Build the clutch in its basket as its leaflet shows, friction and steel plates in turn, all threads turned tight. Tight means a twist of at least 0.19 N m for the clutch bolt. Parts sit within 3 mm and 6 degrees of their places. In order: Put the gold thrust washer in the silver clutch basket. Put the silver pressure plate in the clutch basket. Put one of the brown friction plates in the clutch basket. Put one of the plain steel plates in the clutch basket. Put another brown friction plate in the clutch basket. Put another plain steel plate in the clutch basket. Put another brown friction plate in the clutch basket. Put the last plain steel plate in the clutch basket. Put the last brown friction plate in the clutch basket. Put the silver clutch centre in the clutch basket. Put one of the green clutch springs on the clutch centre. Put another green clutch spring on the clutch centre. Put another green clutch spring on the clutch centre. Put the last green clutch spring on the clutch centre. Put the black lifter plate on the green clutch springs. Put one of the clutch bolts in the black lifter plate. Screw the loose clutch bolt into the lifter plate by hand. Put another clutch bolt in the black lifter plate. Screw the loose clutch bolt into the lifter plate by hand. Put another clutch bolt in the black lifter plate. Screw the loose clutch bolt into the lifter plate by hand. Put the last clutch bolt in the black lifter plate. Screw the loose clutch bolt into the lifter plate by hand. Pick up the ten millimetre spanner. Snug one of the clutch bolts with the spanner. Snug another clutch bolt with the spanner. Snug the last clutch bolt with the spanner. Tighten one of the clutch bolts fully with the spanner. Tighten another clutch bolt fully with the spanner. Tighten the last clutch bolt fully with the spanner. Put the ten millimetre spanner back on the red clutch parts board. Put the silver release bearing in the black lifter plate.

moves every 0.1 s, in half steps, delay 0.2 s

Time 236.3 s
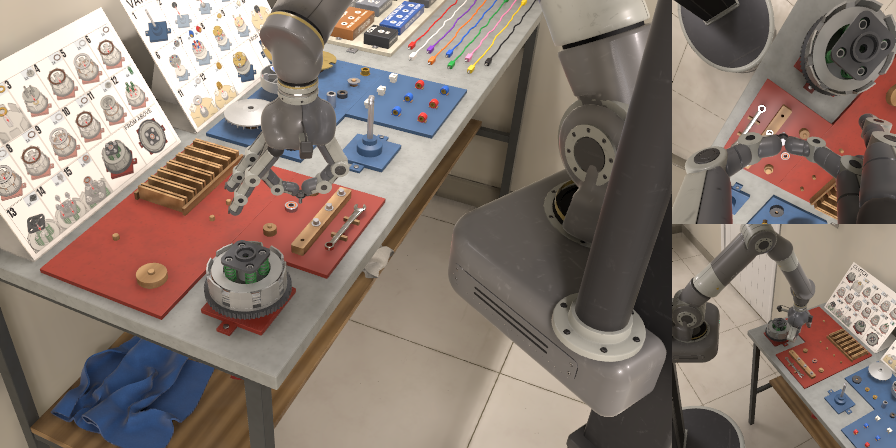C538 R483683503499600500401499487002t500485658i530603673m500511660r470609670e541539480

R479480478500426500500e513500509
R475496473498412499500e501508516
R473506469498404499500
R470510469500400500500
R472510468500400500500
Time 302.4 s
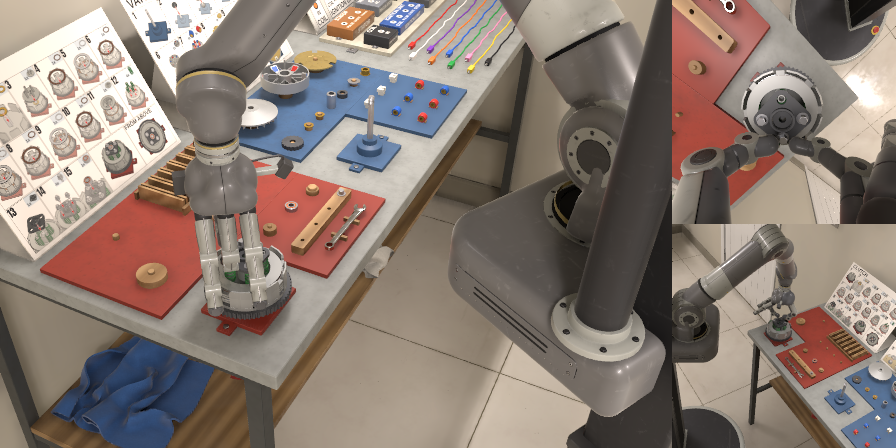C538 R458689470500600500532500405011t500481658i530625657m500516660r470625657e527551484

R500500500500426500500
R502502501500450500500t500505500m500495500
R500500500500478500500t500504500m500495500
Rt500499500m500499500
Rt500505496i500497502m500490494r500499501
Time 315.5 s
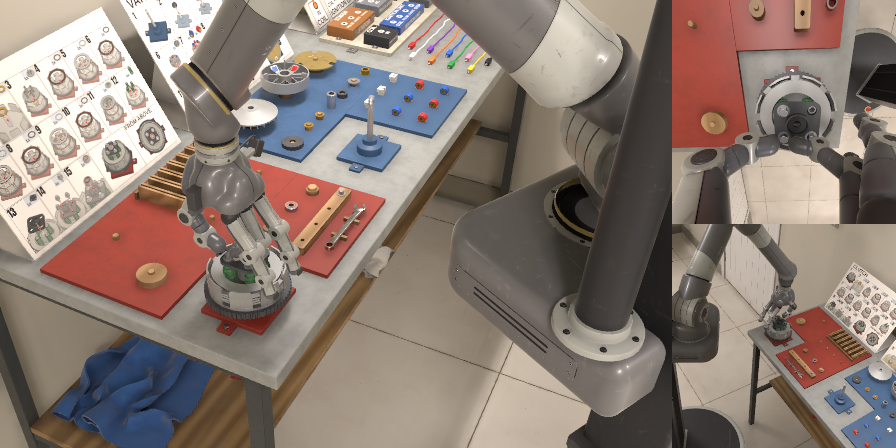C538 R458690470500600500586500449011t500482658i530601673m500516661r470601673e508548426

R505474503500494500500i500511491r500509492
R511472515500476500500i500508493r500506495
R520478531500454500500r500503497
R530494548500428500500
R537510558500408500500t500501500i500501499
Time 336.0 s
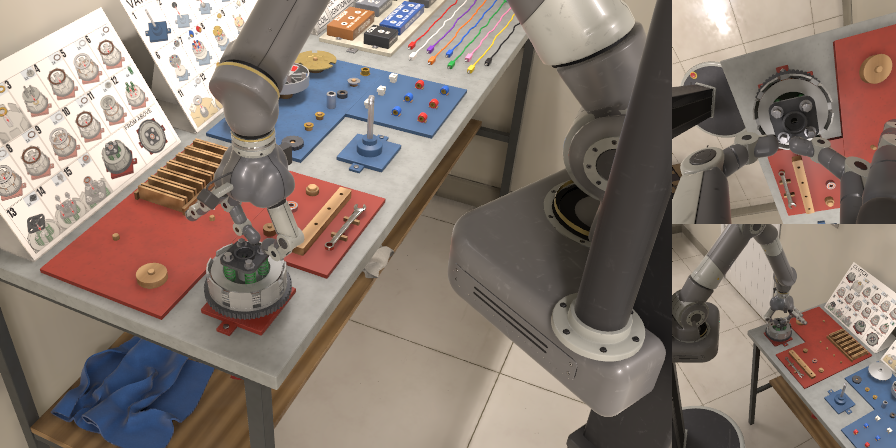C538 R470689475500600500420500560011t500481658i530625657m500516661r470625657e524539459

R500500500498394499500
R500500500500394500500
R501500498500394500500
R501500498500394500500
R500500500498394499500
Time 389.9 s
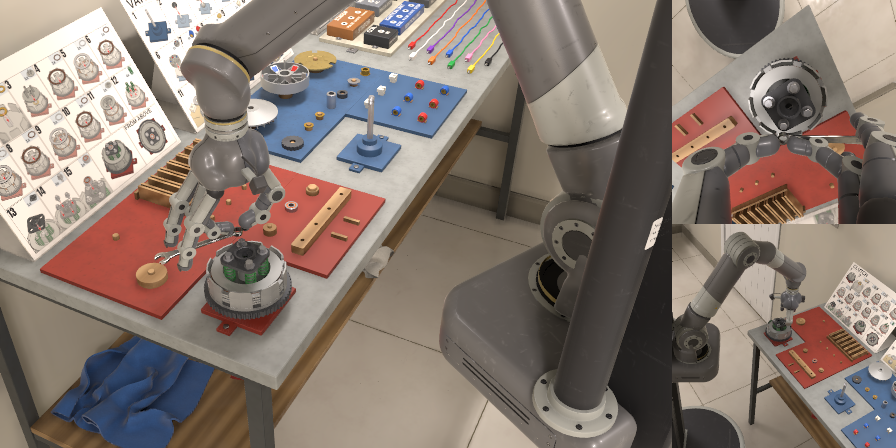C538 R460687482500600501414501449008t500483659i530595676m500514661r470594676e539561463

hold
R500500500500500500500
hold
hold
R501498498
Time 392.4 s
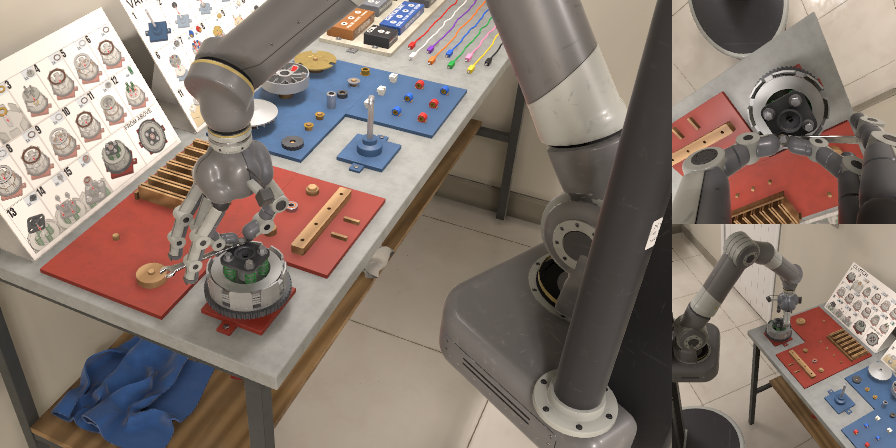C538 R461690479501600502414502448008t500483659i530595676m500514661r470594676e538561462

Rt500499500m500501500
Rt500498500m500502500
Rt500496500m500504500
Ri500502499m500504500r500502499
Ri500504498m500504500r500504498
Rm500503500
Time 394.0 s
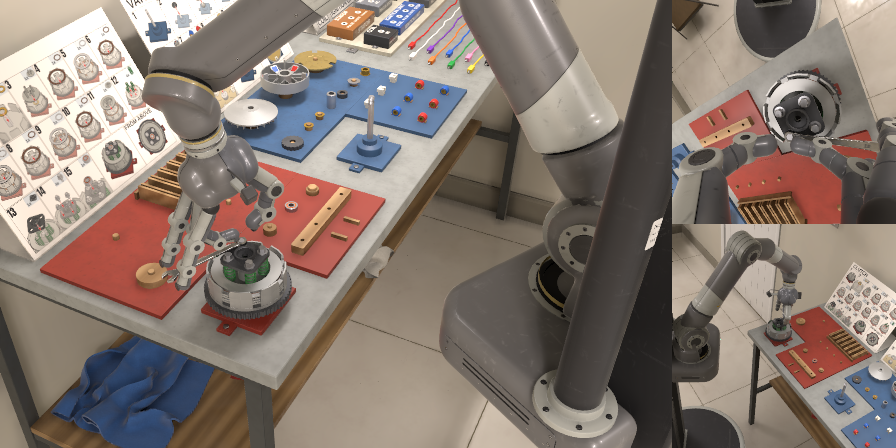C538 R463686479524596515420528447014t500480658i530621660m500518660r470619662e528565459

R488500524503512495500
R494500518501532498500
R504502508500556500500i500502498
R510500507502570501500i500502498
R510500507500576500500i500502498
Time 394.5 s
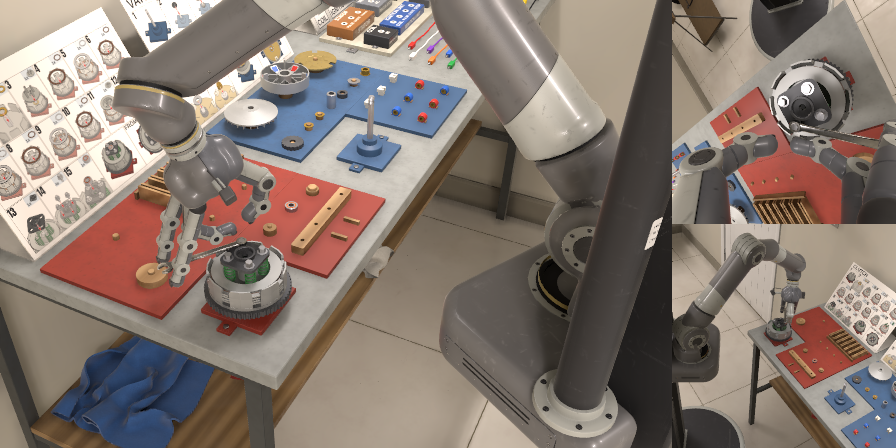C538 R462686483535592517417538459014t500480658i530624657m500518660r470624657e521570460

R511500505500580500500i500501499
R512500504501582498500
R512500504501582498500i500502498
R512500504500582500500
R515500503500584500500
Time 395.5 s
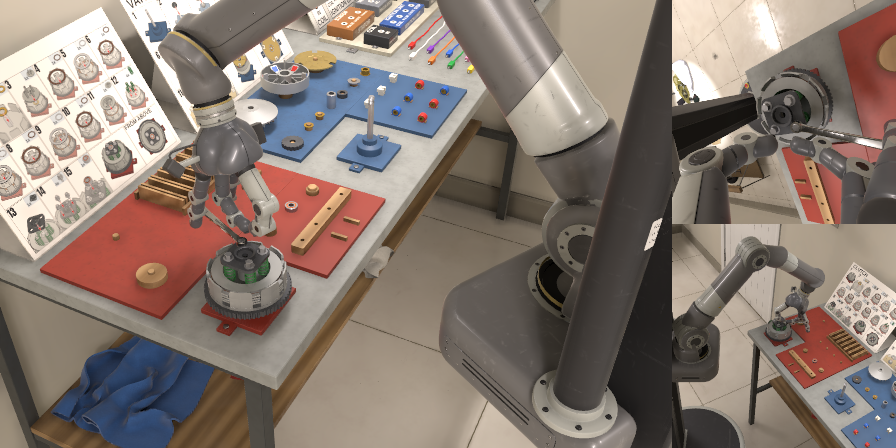C538 R466686479523592469446538575014t500480658i530624657m500518660r470624657e526569466

R512500494501588498500
R513500492500588497500
R511500491498590499500
R508500489498592499500
R508500486500592497500
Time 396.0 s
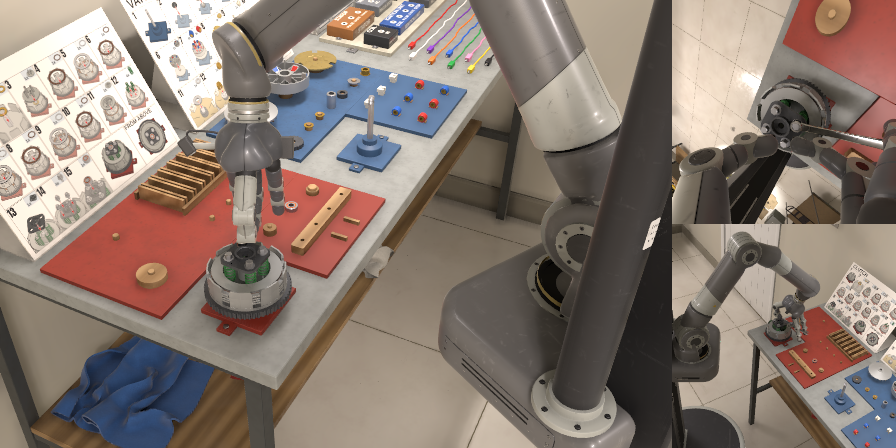C538 R466686476497592462509538592014t500480658i530624657m500518660r470624657e535562461

R506500485500592497500
R504500481498592499500
R504500481497590498500
R504502481497574498500
R504502483498554499500
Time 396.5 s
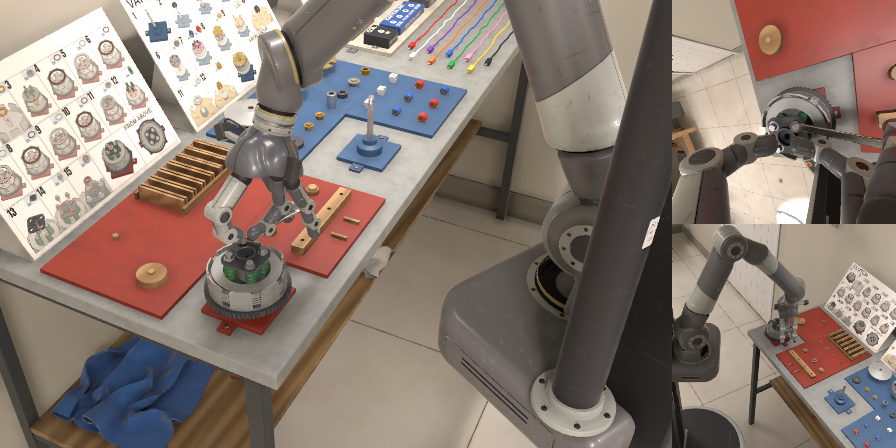C538 R463686474472592474568539562014t500480658i530624658m500518660r470624657e544556452

R504502491498522499500i500503497
R506502499500492497500
R500502510502482494500
R493500520503486492500i500501499
R493502520509494484500
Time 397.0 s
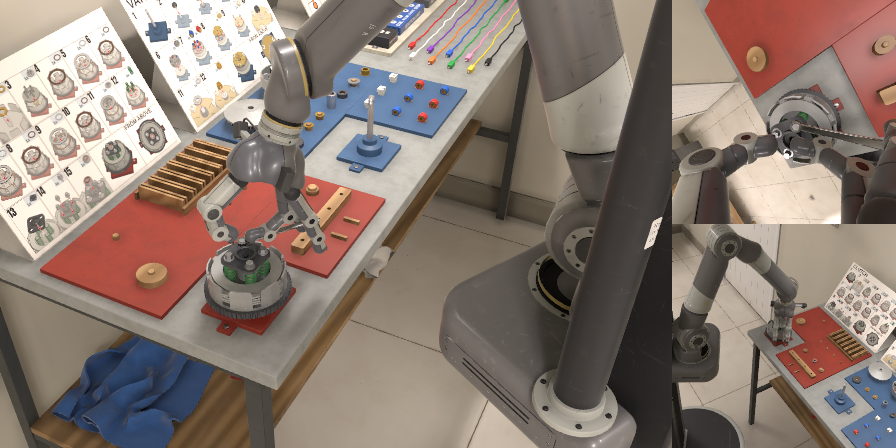C538 R462686474467592481580538547014t500480658i530624657m500518660r470624657e546554449

R500502514515500476500i500499501
R503506507520500472500
R505510503521500471500i500499501
R504506501514502480500
hold
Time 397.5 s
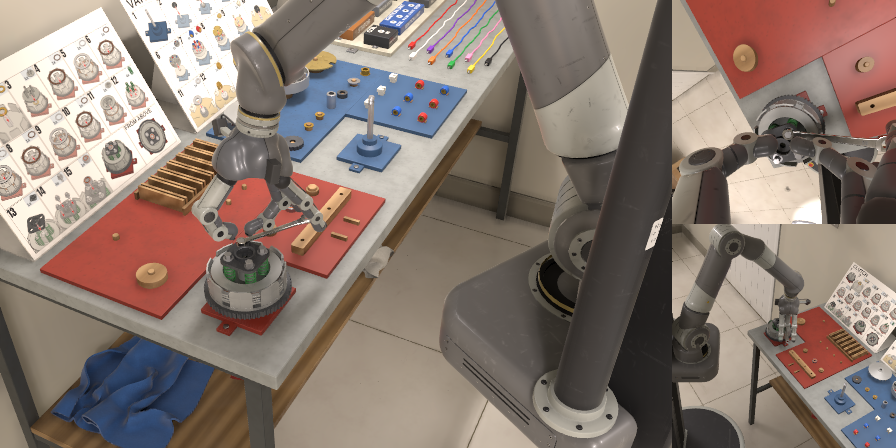C538 R462687478484598488580520556014t500480658i530625656m500518660r470624657e539557447

R502500501
hold
hold
R500504500501500498500
R499510502502500497500
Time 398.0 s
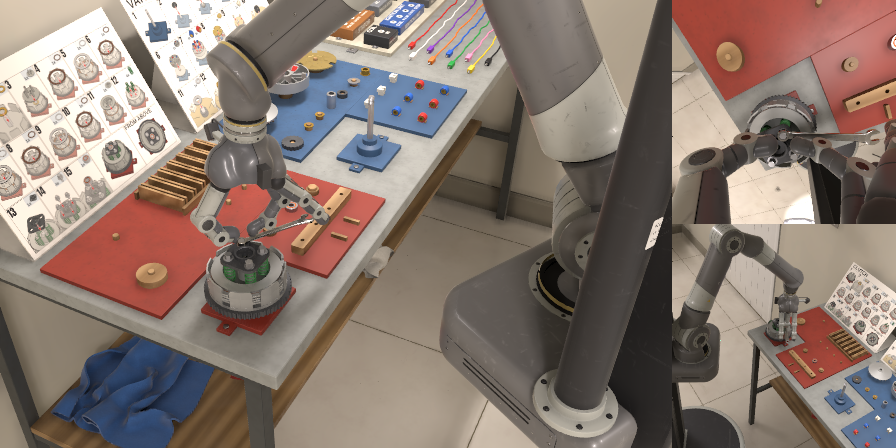C538 R462688479493600495582509556014t500480658i530625656m500518660r470624657e536558445

R499510502
R500508500t500503500m500497500
Rt500505500m500495500
R500502500
Rt500499500m500495500
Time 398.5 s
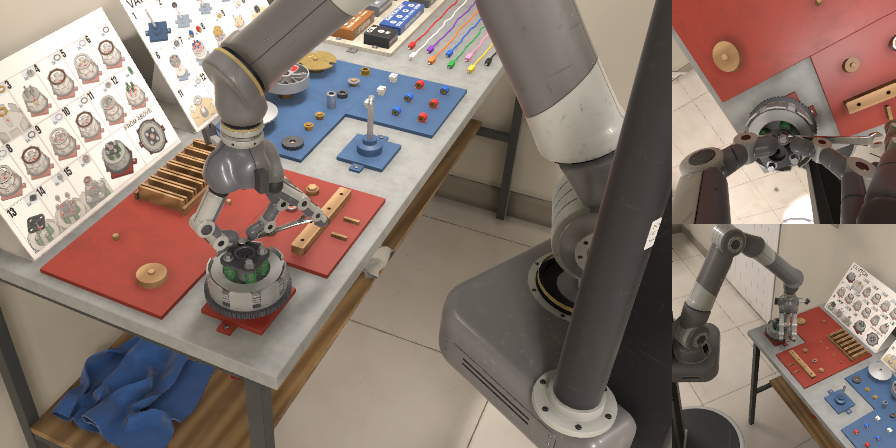C538 R462690479494600496582507556013t500481658i530625656m500517660r470624657e534559445

Rt500502498i500499501m500495498r500500501
Rt500510493i500496504m500483490r500497503
Rt500519488i500493506m500474481r500493506
Rt500521486i500493506m500469477r500493506
Rt500522486i500492506r500492506
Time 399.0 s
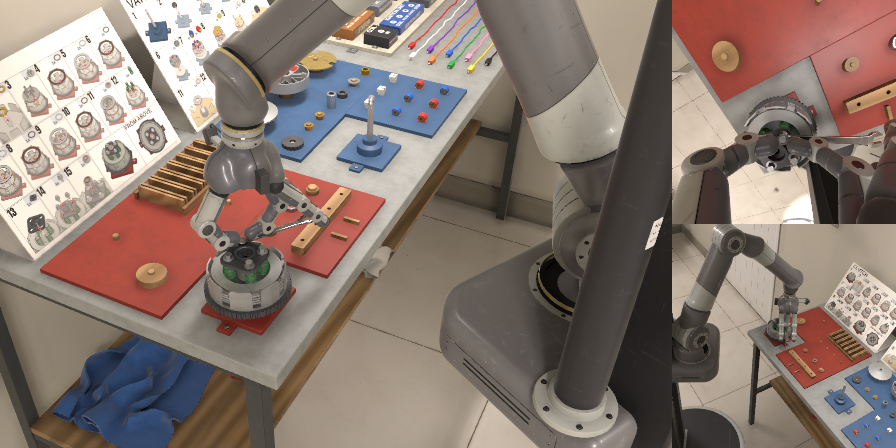C538 R462690479494600496582507556009t500482658i530624657m500514660r470624657e534559445

Ri500492506m500468476r500492506
Rt500522485i500492506r500492506
R500502500502498494500i500492505r500492505
R498500499506500487500i500492505r500492505
R498498499504500491500i500492505r500492505
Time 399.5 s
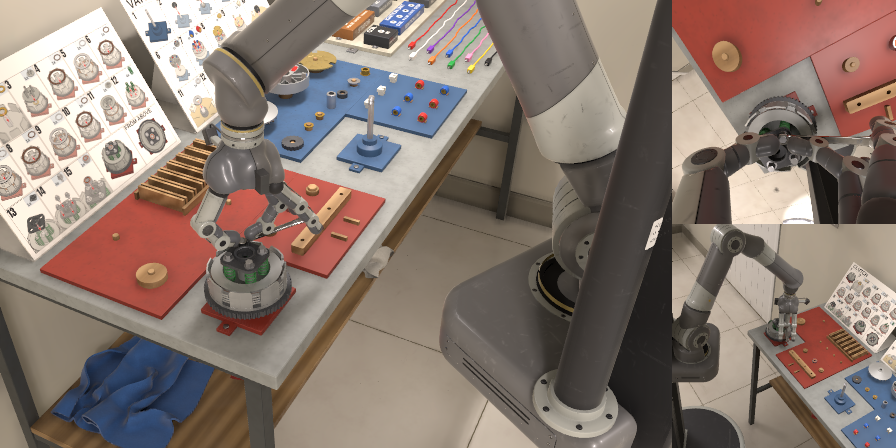C538 R462690479494600496582507556008t500482659i530612667m500514660r470612667e534559445

R500496500501500496500i500492505r500492505
R502494501i500492504r500492504
R500492500
R500490500
R500488500i500497501r500496501
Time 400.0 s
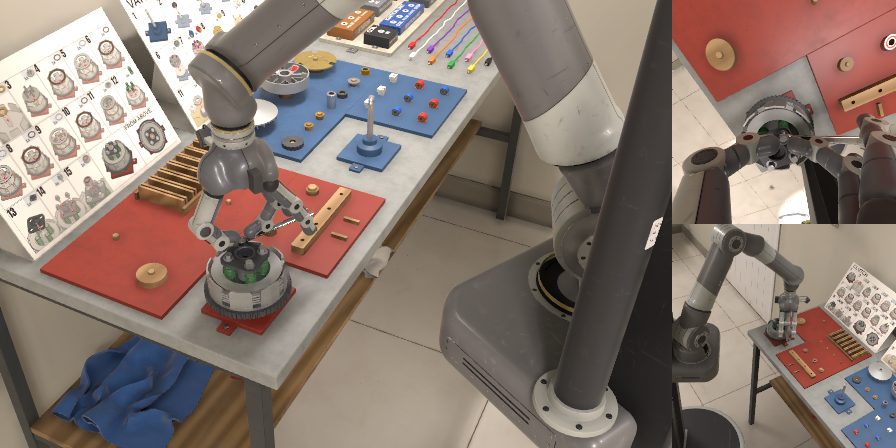C538 R462689479500600498582501557008t500483659i530600674m500514661r470600674e531560444

R500490500
hold
hold
hold
R506496499500480500500
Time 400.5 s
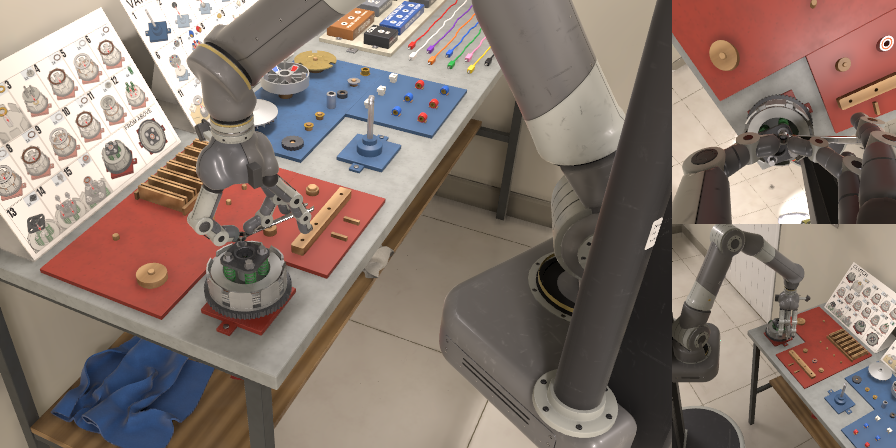C538 R462687479500600498582501557008t500483659i530595676m500514661r470594676e533559443

R511492498500456500500
R520494497500432500500
R525498496500412500500
R523500495500406500500
R525500496500406500500
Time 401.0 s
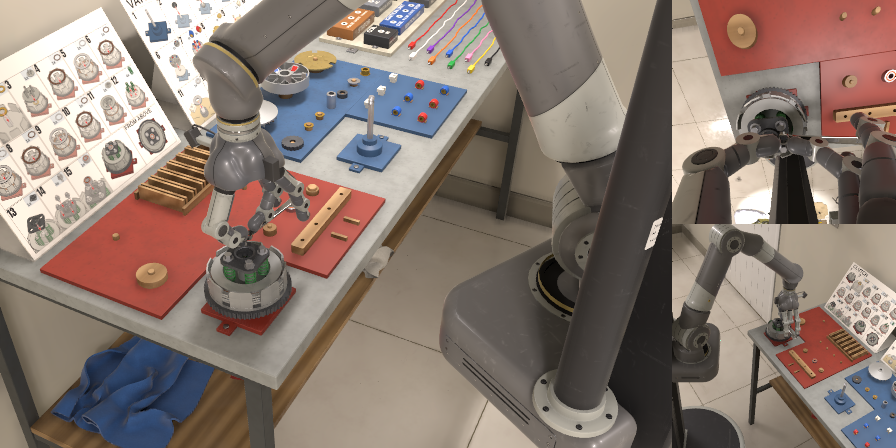C538 R465686478501600499553501585008t500483659i530595676m500514661r470594676e535558444

R525498496498406499500
R523500495498408499500
R518504496500426500500
R514506498500448500500
R508504499501472498500
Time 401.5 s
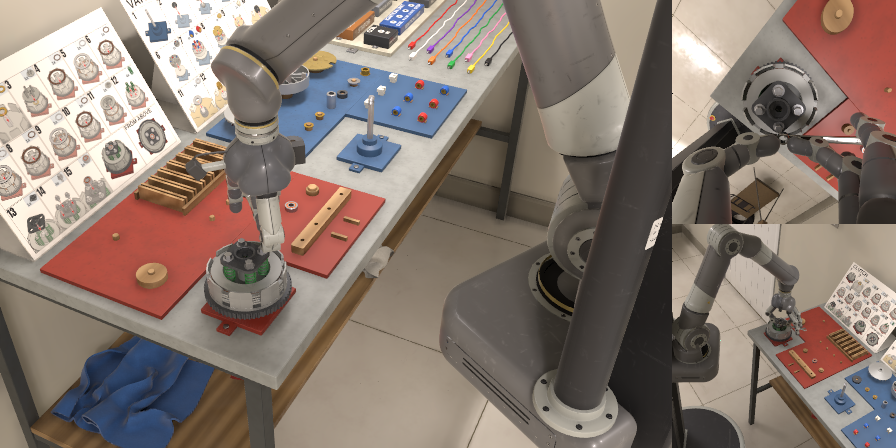C538 R472686477502600499467501594008t500483659i530595676m500514661r470594676e542556447

hold
hold
hold
hold
R497500498499500502500
R491500496
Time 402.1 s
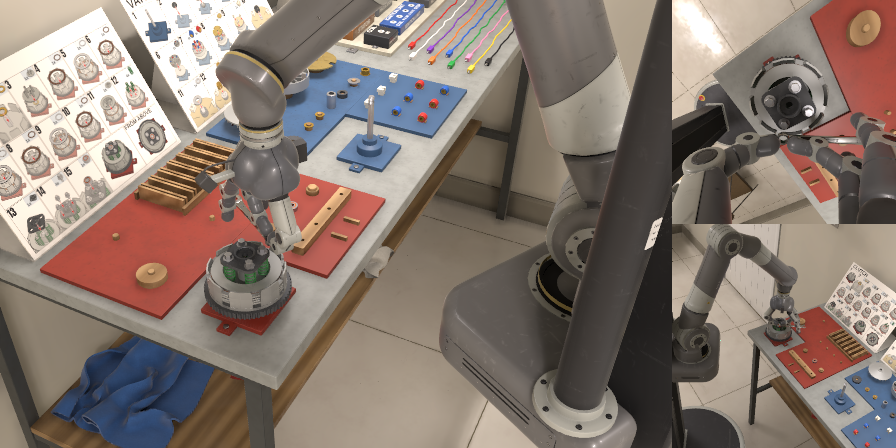C538 R473687477502600500450501587008t500483659i530595676m500514661r470594676e543555448

R491500496
R491502496498502499500
R491502496
R491502496
R495504497
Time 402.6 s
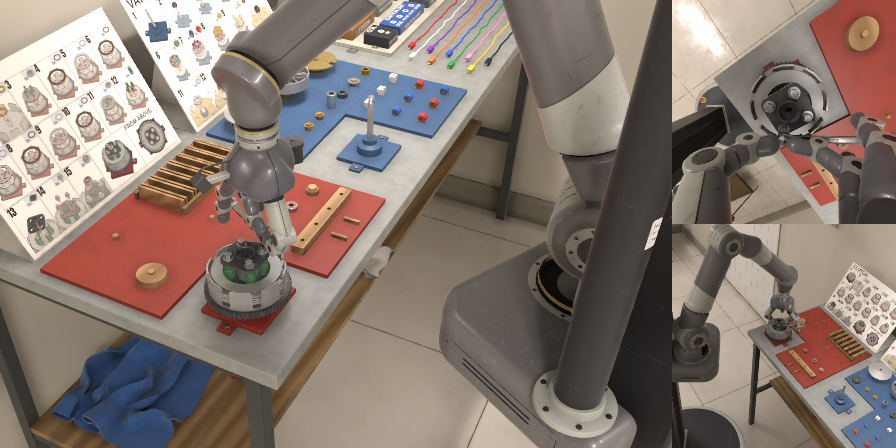C538 R471687476502600499451502587008t500483659i530595676m500514661r470594676e541556448

R498506499
hold
R502502501
R503502500
hold
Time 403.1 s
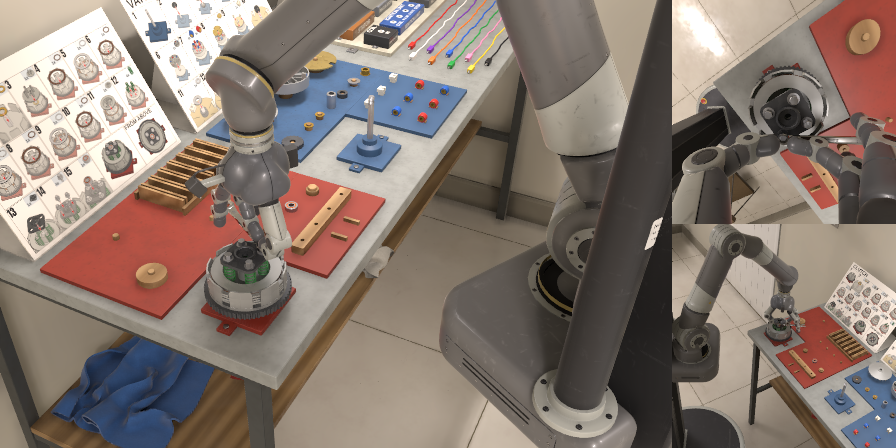C538 R470688475502600499451502587008t500483659i530595676m500514661r470594676e540557448

R500504500
R500504500
R500504500
hold
R500502500
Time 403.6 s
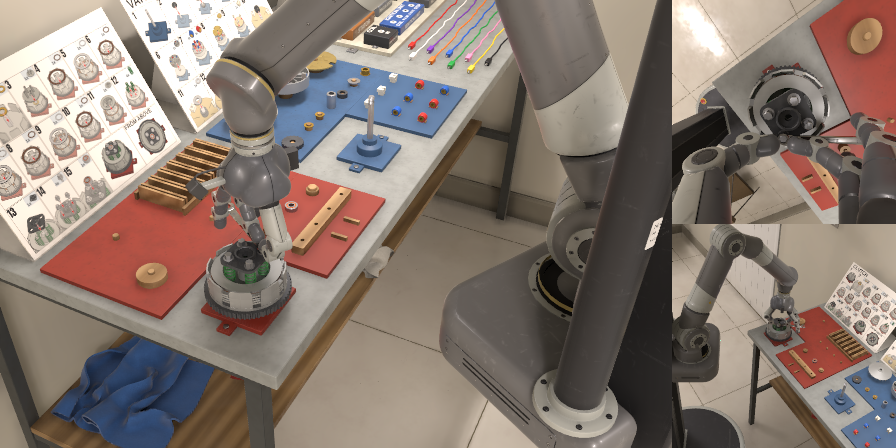C538 R470689475502600499451502587008t500483659i530595676m500514661r470594676e539557449

hold
hold
Rt500516490m500476484
Rt500505497m500492496
Rt500499500m500501500
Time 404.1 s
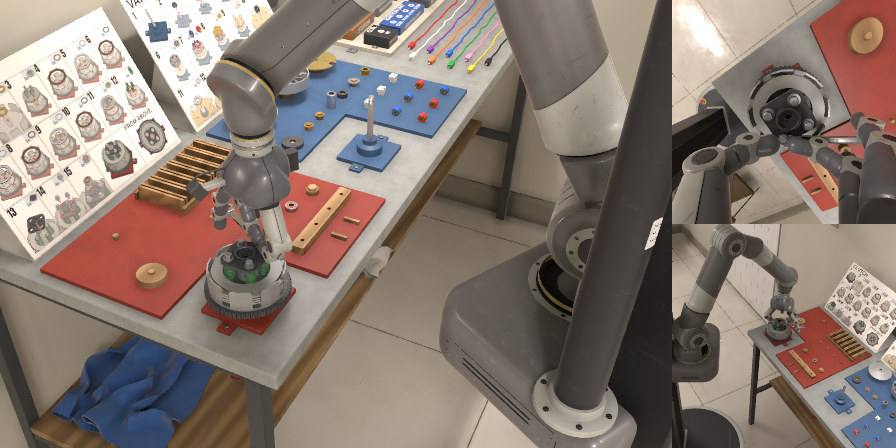C538 R470690475502600499451502587008t500483659i530595676m500514661r470594676e539557449

R500500500t500497500m500502500
Rt500496500m500504500
Ri500504498r500504498
Rt500498500i500514493m500502500r500514493
hold
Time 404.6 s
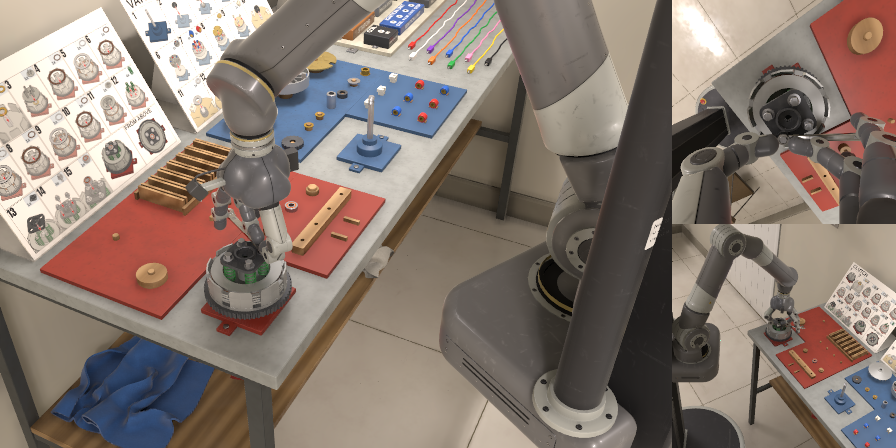C538 R470690475502600499451502587011t500481659i530595676m500516661r470594676e539557449

R500498500499498502500r500511495
R500492500494494498500
R500488500486494495500t500501500i500508495r500508495
R500488497480496491500i500511492r500510492
R500490497476498485500i500512491r500512491
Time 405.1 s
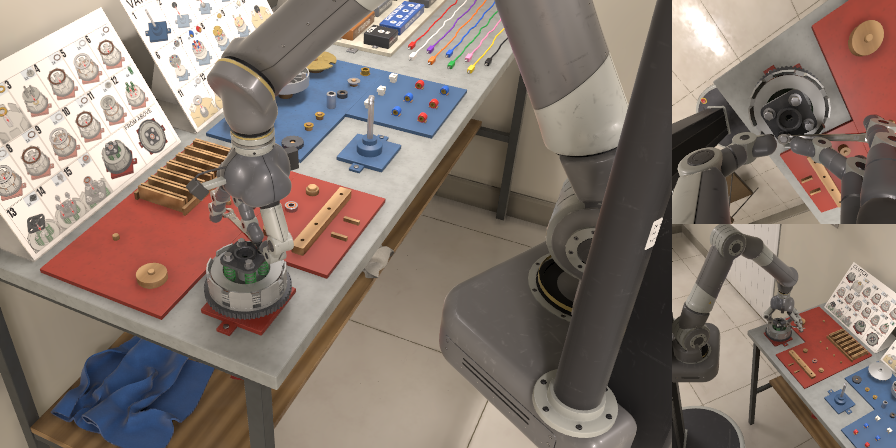C538 R470689475502600497449504586015t500479658i530609669m500518661r470609669e539557449

R500494497473500483500i500505495r500509492
R502496497470500484500i500508493r500506495
R506498499475500487500i500505496
R509500501483502490500
R517500507492506494500i500501499r500501499
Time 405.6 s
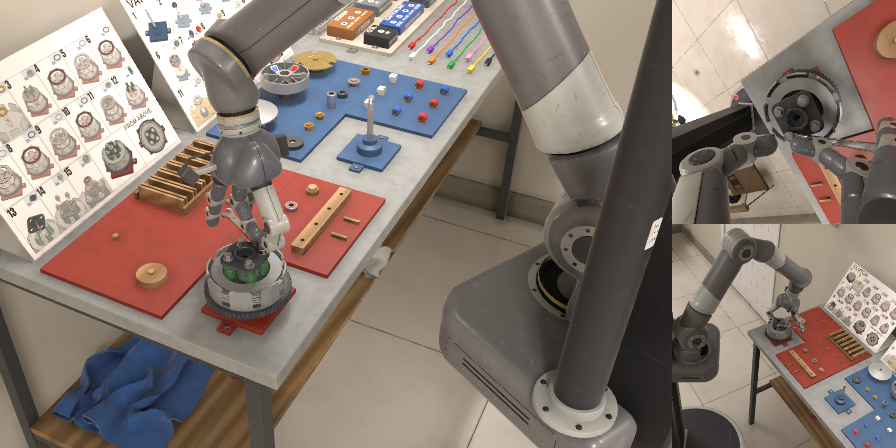C538 R470686473515596475450529581014t500480658i530621660m500518661r470622659e533562458

R524502512497516498500
R519500504500538500500i500502498
R508500496500560500500
R503500490500574500500
R503500490500578500500
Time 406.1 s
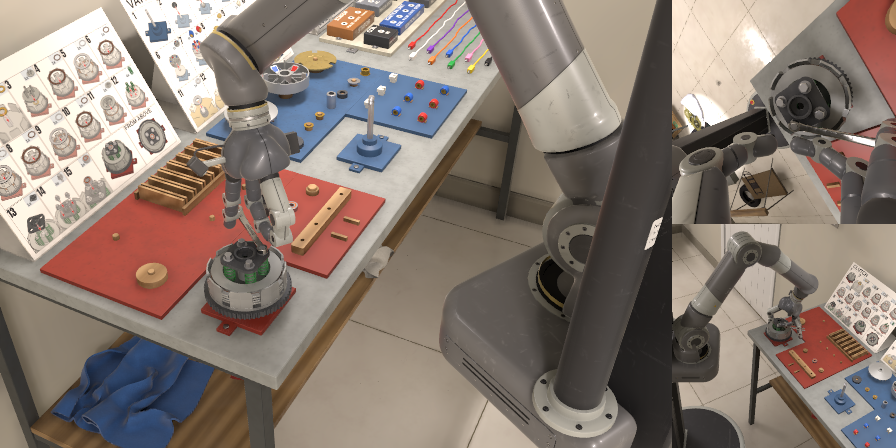C538 R475686475515592465464538585014t500480658i530623659m500518661r470624657e534563461

R501498488500580500500i500503497
R499498487500580500500i500503496
R496500488500580500500
R496500488499580502500i500504496
R495500487499582502500i500504495
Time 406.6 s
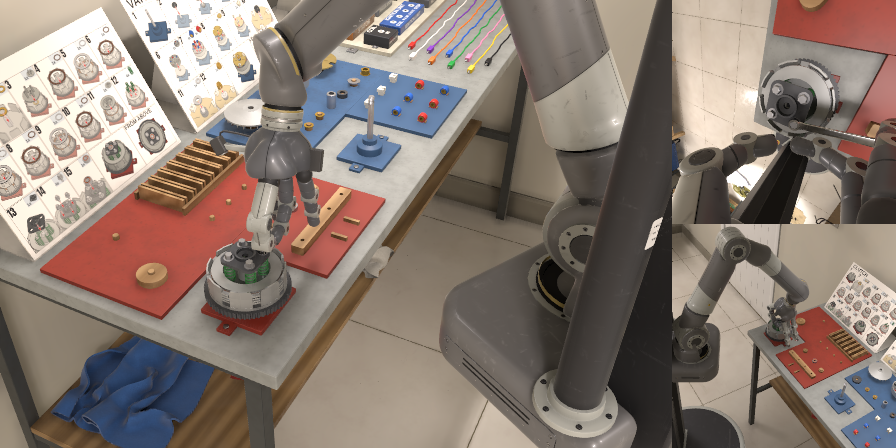C538 R474686472488593464530538587014t500480658i530623659m500518661r470624657e543557455

R495502487498582499500i500505495
R494502488498578499500i500505494
R491502489499576502500i500505494
R493500490499568502500i500505494
R494500488497560500500i500505494
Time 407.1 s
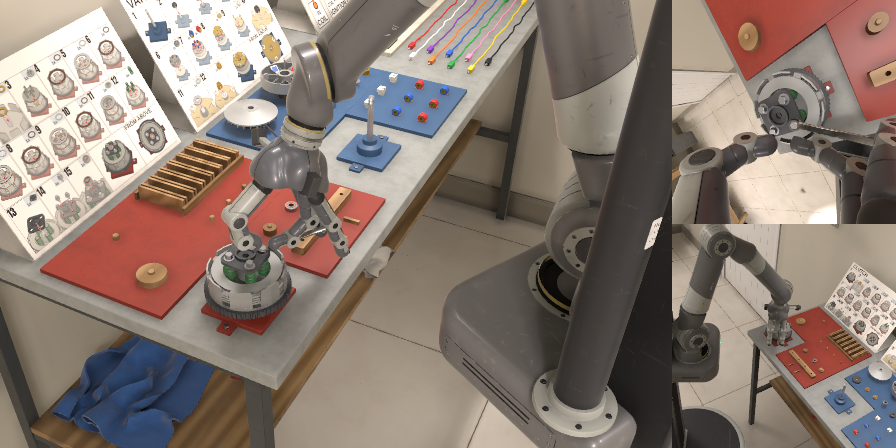C538 R471686470467593481581538544014t500480658i530623658m500518661r470624657e552552446

R491502489497556500500i500505493
R493502490500550500500i500505493
R494500488500542500500i500506492
R497502493500518500500i500503494
R502502501500492500500i500504493
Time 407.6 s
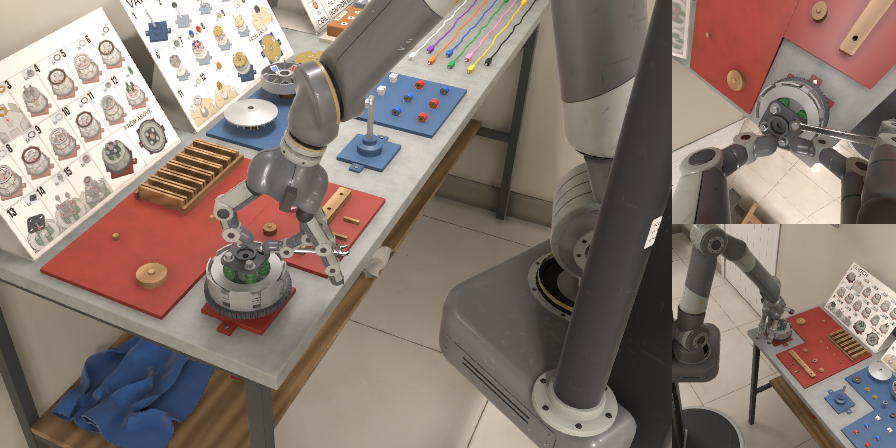C538 R468686470462592500592538499014t500480658i530624658m500518661r470624657e556550440

R504502512500480497500i500505492
R502500521499478494500i500506491
R502502521499486484500i500501498
R504502515501496474500i500501499
R504506505503500468500i500500499
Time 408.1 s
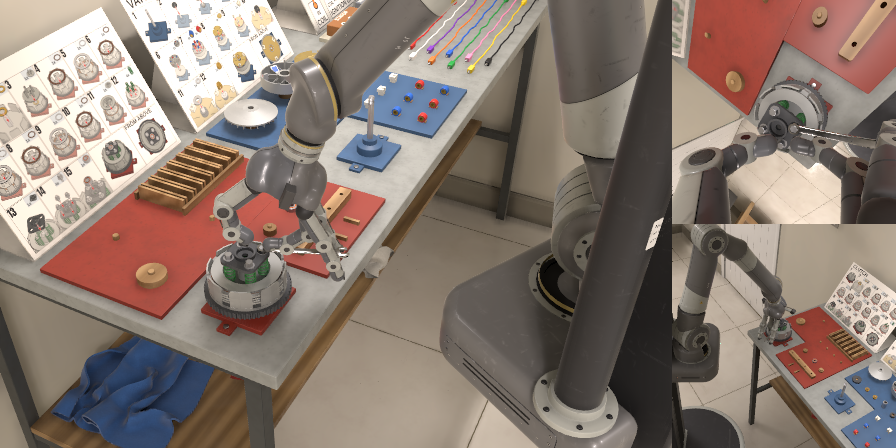C538 R468686472464593498593536506014t500480658i530625656m500518661r470624657e554551441

R504510501504500463500i500502498
R504508501502500472500
Ri500503497
hold
hold
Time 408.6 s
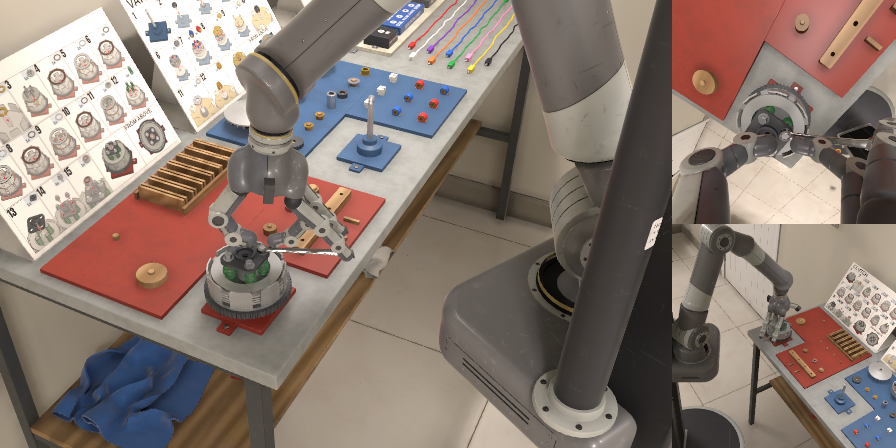C538 R470688474490600499599510508014t500480658i530621660m500518661r470624657e543554440

R500504500501508498500i500503497
R500508500501516496500
R500508500500512497500i500503497
R500508503t500505499i500505495m500495499
hold
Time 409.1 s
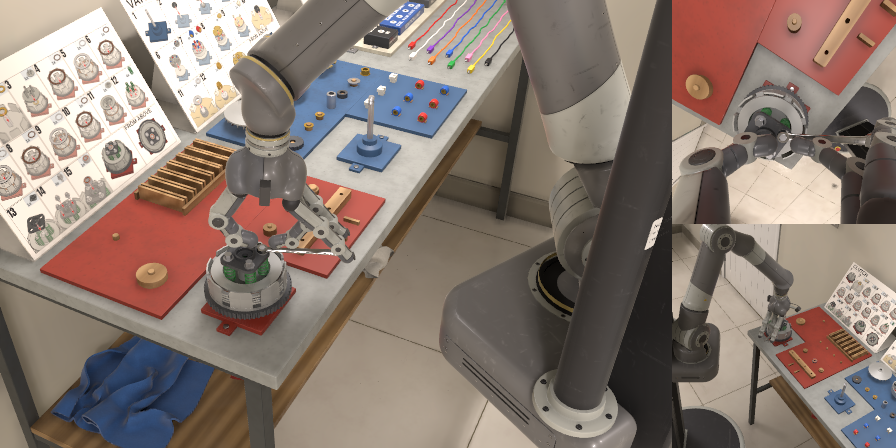C538 R470689474492600500600508502014t500480658i530619662m500518661r470624657e541555440

Rt500505500m500495500
Rt500499499m500499500
Rt500507495i500504497m500488493r500497503
Rt500514490i500501500m500477484r500494505
Rt500521486i500496503m500469477r500493506
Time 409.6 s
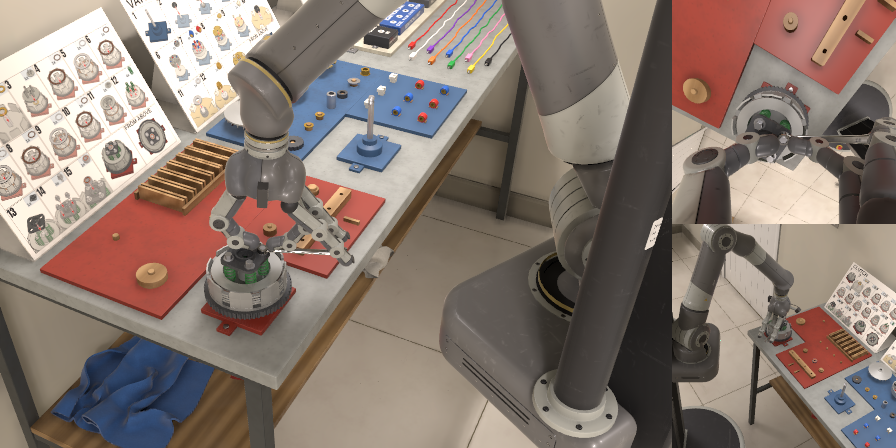C538 R470690475493600500600507500009t500482659i530619662m500514660r470624657e541555440

Ri500492506r500492506
Rt500522486i500492506m500468477r500492506
Ri500495503m500468476r500492506
Rt500522485i500499501r500492505
R500500500499500492500r500492505
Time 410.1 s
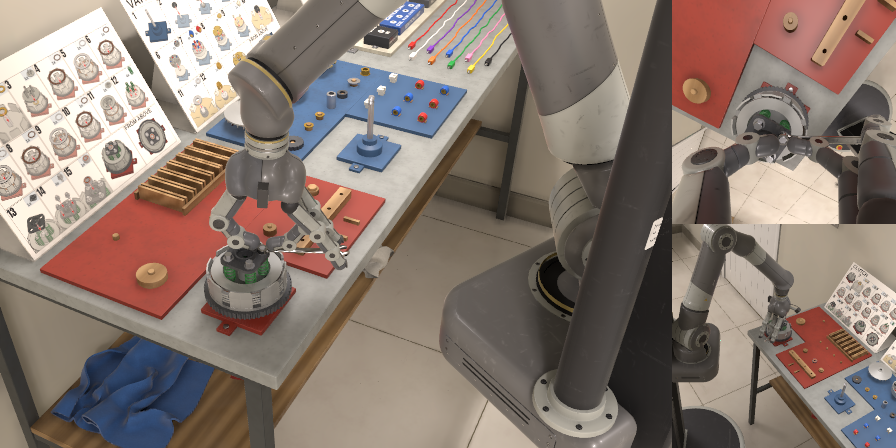C538 R470690475493600500600507500008t500482659i530609670m500514660r470614665e541555440

R498500499498500486500i500502498r500492505
R497498500r500492505
R500496500r500492504
R501492498
R500492500r500495502
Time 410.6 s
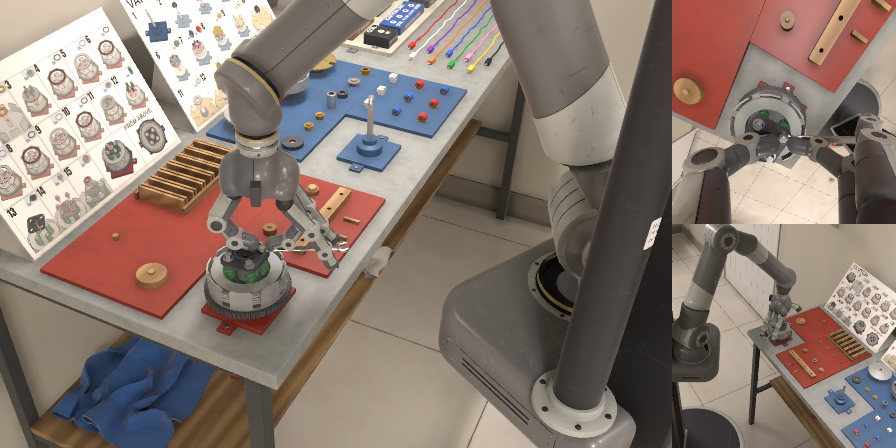C538 R470689474499600499600501500008t500483659i530603673m500514661r470602673e538556440

R500490500r500496502
R500488500
R501492498
hold
hold
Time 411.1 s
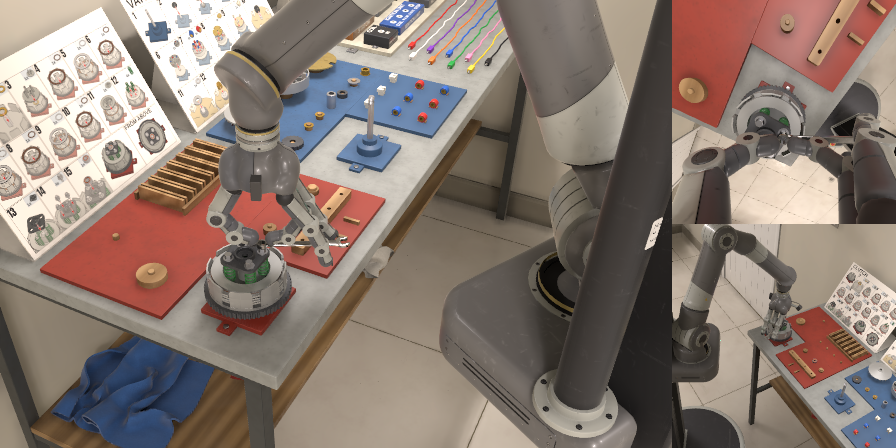C538 R470687474498600499600502500008t500483659i530602674m500514661r470595676e539556439

hold
R502494501501480498500
R502492504501458498500
R502494504500436500500
R505498503498418499500
R505498503498412499500
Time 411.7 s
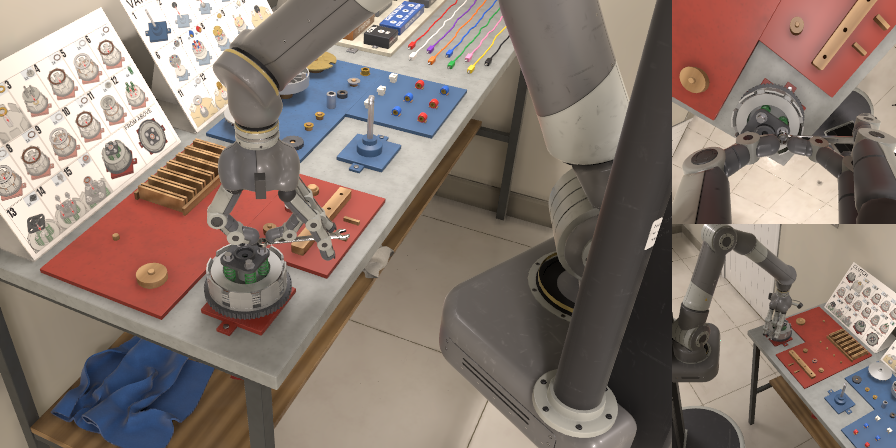C538 R471686475499600499599501516008t500483659i530602674m500514661r470594677e540555440

R503500502500412500500
R505500503500412500500
R505500503500412500500
R505498503500410500500
R505500503498412499500
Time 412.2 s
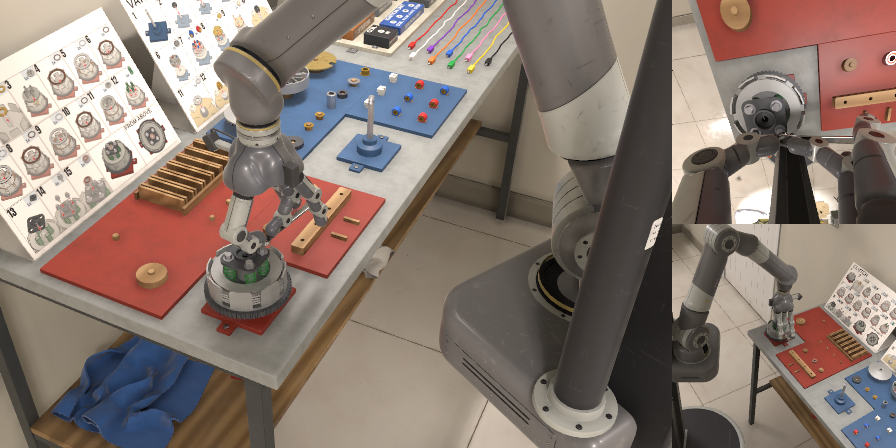C538 R472686475501600499554501584008t500483659i530602674m500514661r470594677e541555444

R505500503498412499500
R505500503500414500500
R503502502500430500500
R502506501500452500500
R502506501500474500500
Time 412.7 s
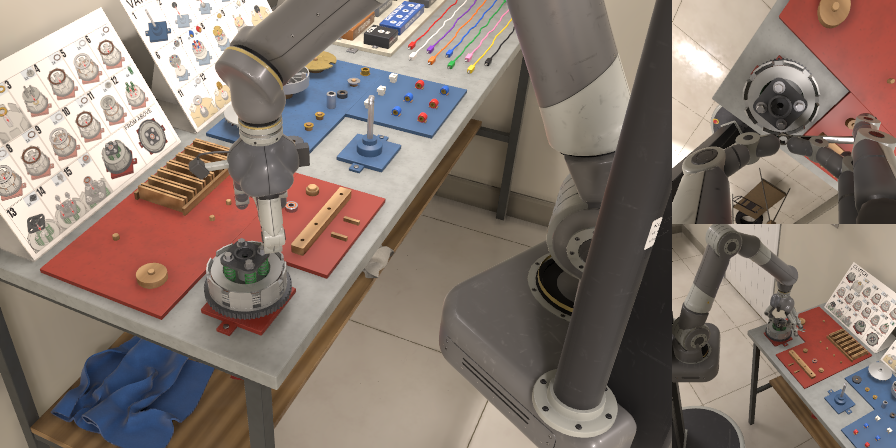C538 R473686476502600500471501596008t500483659i530602674m500514661r470594677e543555447

hold
hold
hold
R498500499
R497500498
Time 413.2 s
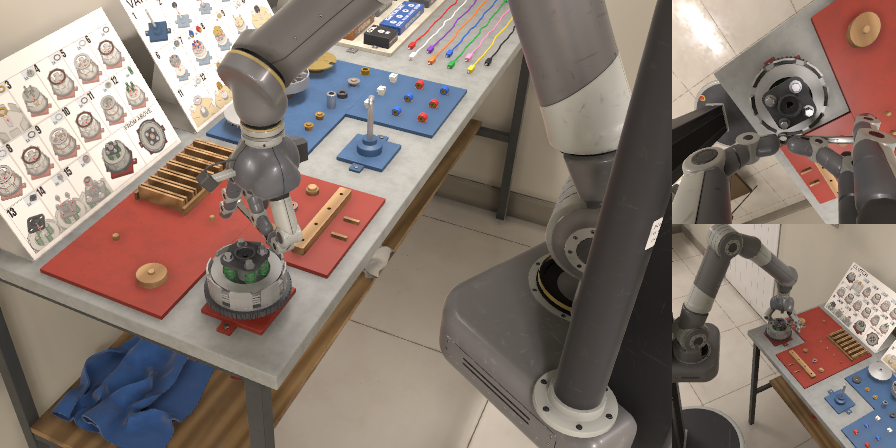C538 R473687477502600500450501587008t500483659i530602674m500514661r470594677e543555448

R493500495500502500500
R489502495500504500500
R489502495
R491502496500502500500
R492502494
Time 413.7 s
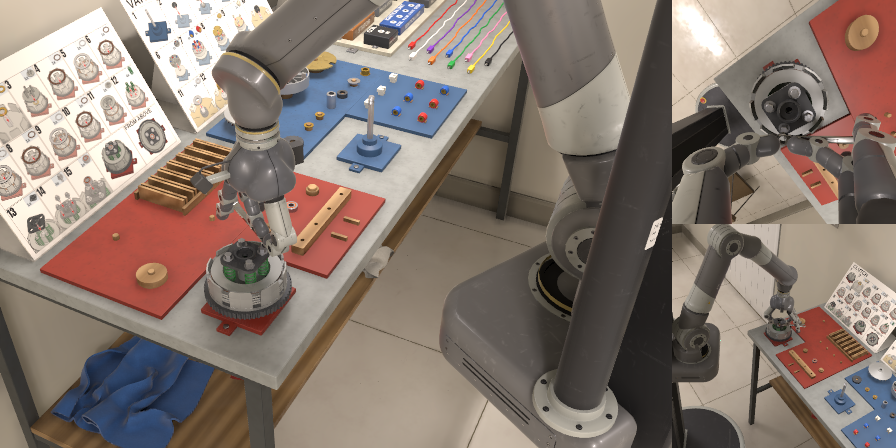C538 R471687476502600500452501587008t500483659i530602674m500514661r470594677e542556448

R493502495
R496504499
R499504502
R502504501
R503504500
